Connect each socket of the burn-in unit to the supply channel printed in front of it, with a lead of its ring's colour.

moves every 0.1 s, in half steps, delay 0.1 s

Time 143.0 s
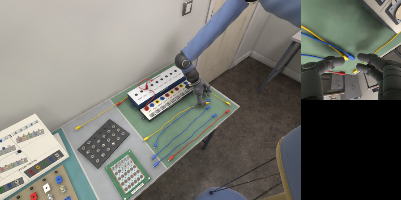C552 R585724421548588494541484590032t500472659i515526661m485526660e612571451

R504490500497500540500
R500494500499500536500
R500500500499500530500
R500502500499500520500
R500502500500502512500
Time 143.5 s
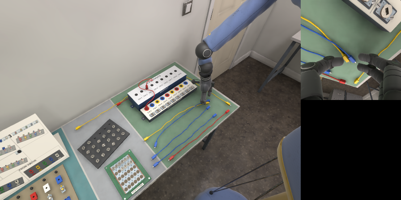C552 R585723422518598493543498590035t500470659i515528661m485528660e643564451

hold
R502498498500500502500
hold
hold
R510502498504506504500t500499500i500501500m500501500
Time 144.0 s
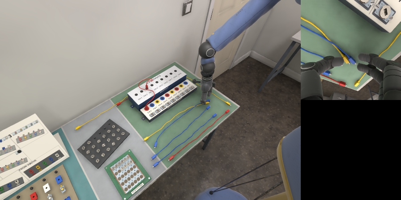C552 R585723422515599493544500590035t500470659i515528661m485528660e647563451

R516508498506512510500
R516512496508516516500i500501499
R514510496509518518500
R510508496508516514500
R506508496506510510500
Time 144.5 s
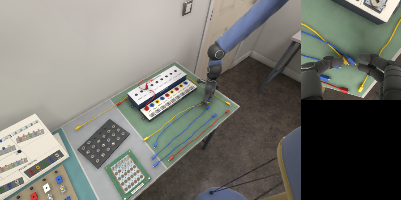C552 R588727422504600498555499584037t500470659i515529660m485529660e655561449

R504504496502504506500
hold
hold
hold
R502500498
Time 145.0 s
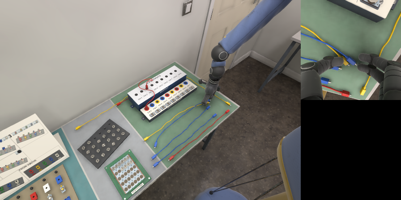C552 R588728422500600500557500582037t500470658i515529660m485529660e657560448

R504504496
R502496498
hold
hold
R500498498
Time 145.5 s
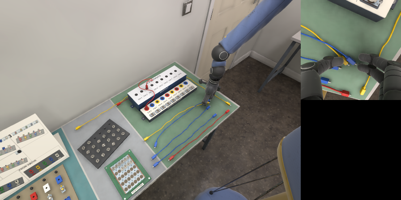C552 R588728422500600499557500582037t500470658i515529660m485529660e657560448

hold
hold
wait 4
R496482498502490502500t500501500i500499500m500499499
R490470500502480502500
R490478500502480500500m500499500
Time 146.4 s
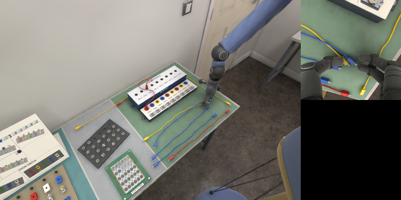C552 R588727422500600500555500584037t500470658i515529660m485529660e658560448

R492492500500482500500
R494498500
hold
hold
hold
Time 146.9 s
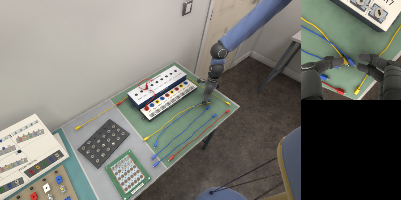C552 R586724422499600500544500590035t500471658i515528660m485528660e659560448

R504500496
R506504496
R506506496
R506506498500498500500
R506506498
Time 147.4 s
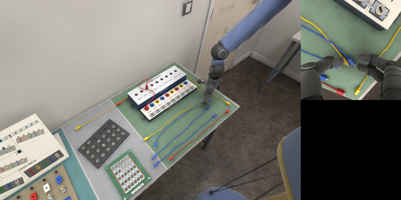C552 R586725422499600500544500590035t500471658i515528660m485528660e658560448

R506506496
R506506496
R506504496
R506504496
R506506496
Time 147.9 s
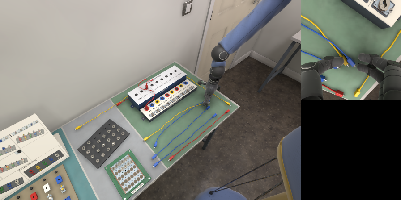C552 R588728422500600500543500590035t500471658i515528660m485528660e657560449

R502496498
R500494500t500499502
hold
hold
hold
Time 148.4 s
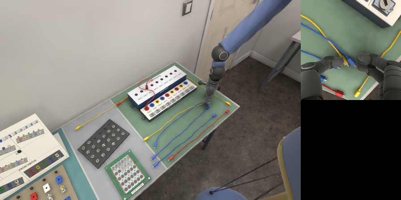C552 R588728422499600500543500590035t500471658i515528660m485528660e657560449

hold
R498482500502512498500t500498500i500501500m500501500
R496470504502522498500
R494478504500522498500t500499500
R496492502500518500500m500501500
R496498500500512500500
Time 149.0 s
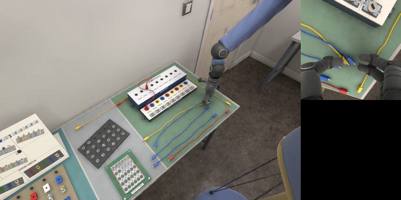C552 R587724423501600500554499584037t500469659i515529660m485529660e659559448

hold
hold
hold
R502500496
R504504496
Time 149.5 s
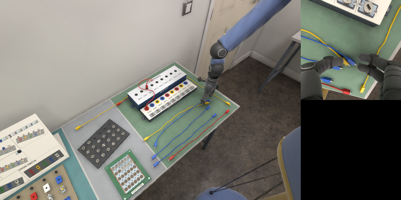C552 R586724423501600500559500581037t500469659i515529660m485529660e658560448

R506506496
R506506496
R504506494
R504506494
R506506496
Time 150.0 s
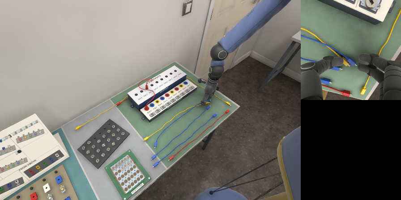C552 R587727422501600500558500581037t500469659i515529660m485529660e657560449

R506504496
R504504496
R506506496
R502496498
hold
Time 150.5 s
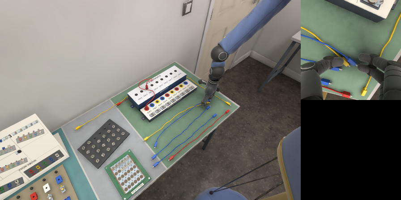C552 R588728421500600500558500581036t500470657i515529660m485529660e656560449

hold
hold
hold
hold
R500470498t500505500i500495500m500495499
R496442496500502502500m500495500
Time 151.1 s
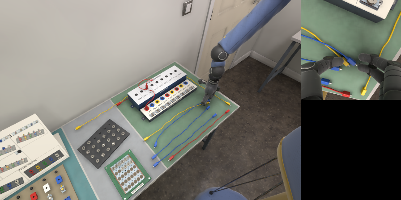C552 R588727422501600500558500581037t500470659i515529660m485529660e656560449

R483424482498510502500m500495500
R465418465494524504500t500503500i500495500m500495500
R438432446486548506500
R418454430480570507500t500502500
R406472423476576505500t500500499i500499500
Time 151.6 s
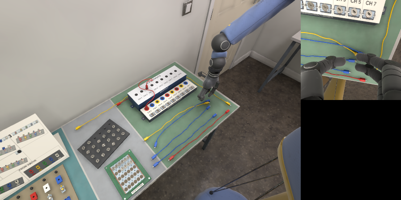C552 R577709413495600494578508562024t500475659i515522660m485522660e664557447

R404482421474574505500t500504497i500496498m500495498
R406488421472572503500t500501500i500499500m500499500
R406490419470570501500t500504499i500496499m500496499
R404492419470568499500t500500502i500502501m500502501
R404496421468568495500
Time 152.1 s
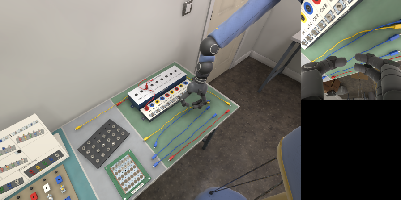C552 R550705391483596476598516494017t500479657i515518659m485519659e649561450

R402500421466568493500e418522508
R402504421464566491500e416518506
R402510423462566489500
R408518423462564487500
R416530426466554489500
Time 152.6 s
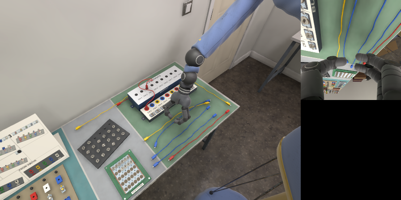C552 R523707369472587460575494434020t500478659i515521660m485521660e625567452

R426540436474540493500
R444548448486522496500e420540486
R461550459
R473542473
R485530482
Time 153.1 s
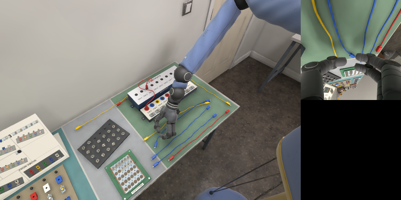C552 R506719355466582454556478420020t500478659i515521660m485521660e602578449

R496514488
R500502496
hold
hold
R494504492500496500500
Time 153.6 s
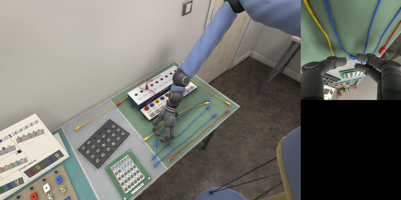C552 R505722353466582454556479420020t500478659i515521660m485521660e597581448

R490508484500490500500
R487510480500488500500
R487510480500488500500
R492510484500490500500
R496506488500494500500
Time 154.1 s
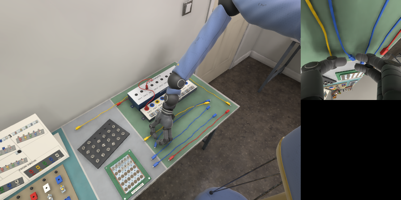C552 R501725349470582451563478425020t500478659i515521660m485521660e591583446

R498502494
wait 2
R502496498
hold
R498500494
R496502492
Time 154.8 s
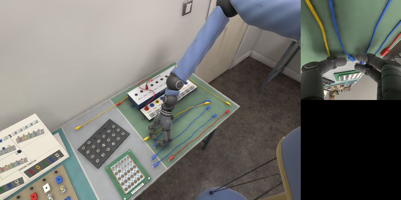C552 R501726348471582450564478426020t500478659i515521660m485521660e589584446

R496504490
R496504490
R496504490
R496502492
R496502492
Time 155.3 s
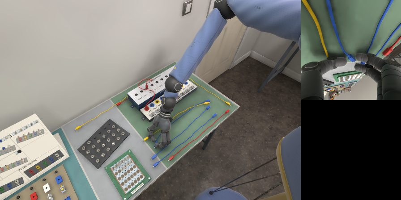C552 R499728346471582450564478426020t500478659i515521660m485521660e587586444

R496504490
R496504490
R502496500t500499500
hold
hold
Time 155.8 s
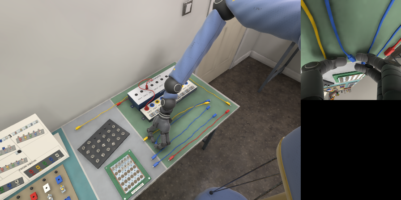C552 R499729346471582451564478426020t500478658i515521660m485521660e585587444

hold
hold
hold
R502496498
R504494498t500503499i500498499m500498499
Rt500502500i500498500m500498500
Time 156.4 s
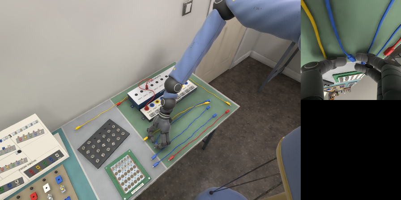C552 R499728345471582450564478426021t500478658i515521660m485521660e586587444

Rt500504499i500497499m500497499
R500498498t500507497i500495498m500494498
Rt500501500i500499500m500499500
Rt500503499i500497499m500497499
Rt500500502i500498502m500498502
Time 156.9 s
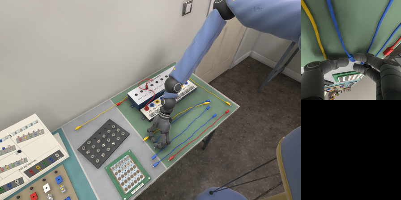C552 R499728345471582450564478426010t500484656i515517658m485516658e586587444

Rt500502502i500497502m500497502
Rt500503501i500497501m500497501
Rt500504501i500495500m500495500
Rt500499500i500499500m500495500
Rm500495500
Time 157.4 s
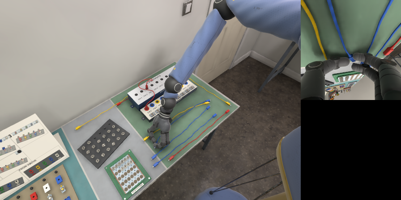C552 R499728346471582450564478426005t500485659i515515661m485512660e586587444

Rt500501499i500498499m500500499
Rt500509495i500493496m500496496
Rt500516491i500487493m500490493
Rt500520486i500482489m500486491
Rt500519487m500489494
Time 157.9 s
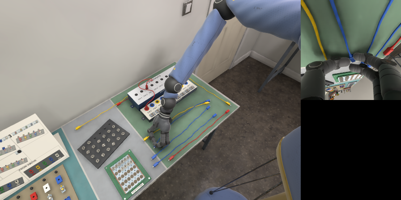C552 R499728345471582450564478426000t500487658i515516661m485503655e586587444

Ri500478488m500493497
Rt500519488i500477487m500493497
hold
Rt500519487i500476486m500493496
R504494498
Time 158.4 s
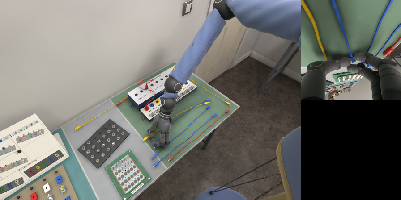C552 R499728346471582450564478426000t500489658i515517662m485500655e586586444

R510472506
R519446519
R531420543
R542404563502502500500
R550394579502504500500t500519487i500474485m500492495
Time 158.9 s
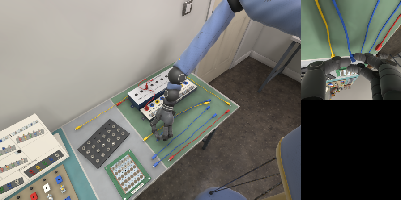C552 R504715353470582451564479426000t500489659i515517662m485500656e596580448

R557392586500506500500
R561396590498506500500
R561398590498506498500
R561398592500508498500
R561396596500508500500
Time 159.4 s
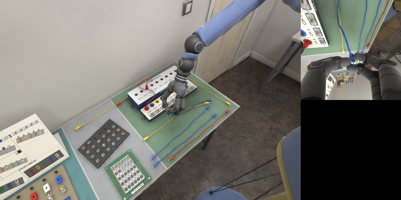C552 R520687377467582453559479422000t500489659i515516662m485500656e633564452

R561398598500508500500e637476472
R559402600500508498500e623486470
R555402604500506498500e609494465
R551406605500506498500
R541412603
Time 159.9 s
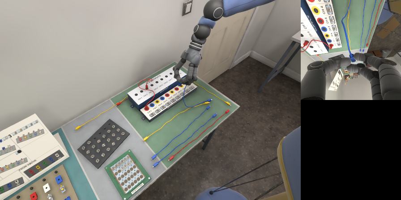C552 R536660406463582456553480418000t500489659i515516662m485500656e670557445

R533414601500502500500
R521420599500502500500e524498493
R509428596e498504500
R493438588500500498500
R478450579
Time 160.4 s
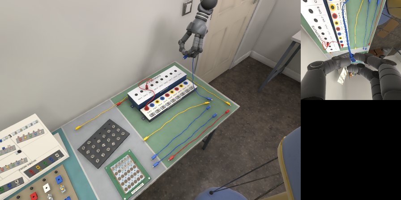C552 R542639433462582457551479416000t500489659i515516662m485500656e681556440

R470460563
R469472549i500474483m500492494
R473478535
R479484523
R488490510
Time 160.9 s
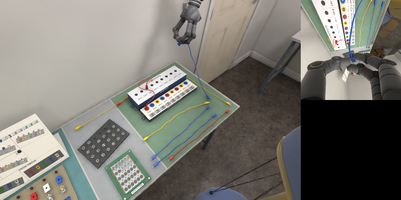C552 R535631448463582456551479417000t500489659i515516662m485500656e671555444

hold
hold
hold
hold
hold
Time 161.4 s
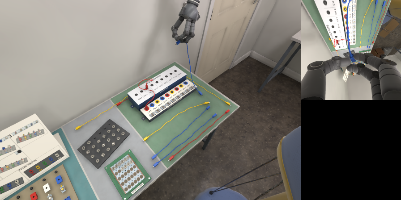C552 R534631449463582457551479416000t500489659i515516662m485500656e669555445

hold
hold
R508518484
R515544470
R517568453
R512582442e514506496
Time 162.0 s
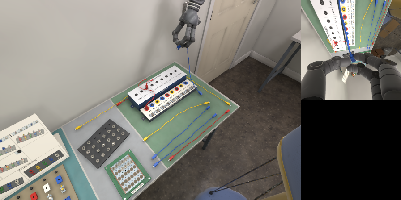C552 R535638445463582457551479416000t500489659i515516662m485500656e670555445

R502592430502498504500e508512498
R492596424508492508500
R482596422525480519500
R474588425541466533500
R472574435551456537500
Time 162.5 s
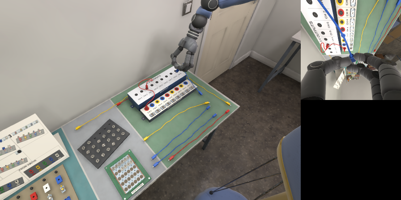C552 R532664427459583463562495421000t500489659i515516662m485500656e671556444

R472558445557452536500
R473548453559452532500
R475544457561452528500t500519487i500473482
R475542459565452524500
R477540461567452520500
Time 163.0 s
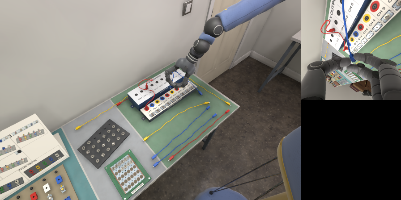C552 R524681414446583487582548469000t500489659i515516662m485500656e665556446

R477538461568454516500
R477536463568454512500
R479536467566458508500
R481536469562462504500
R483536472560466502500
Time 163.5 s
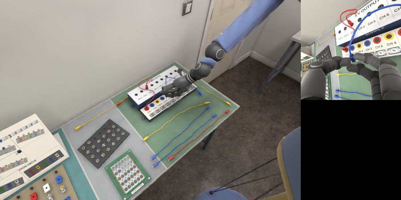C552 R517692405438577513575555537000t500489659i515516662m485500656e649561450

R483538476556470498500e410544507
R481542481550474497500e404548503
R474552489534482499500e410550499
R476558497518490499500
R478546503508496500500
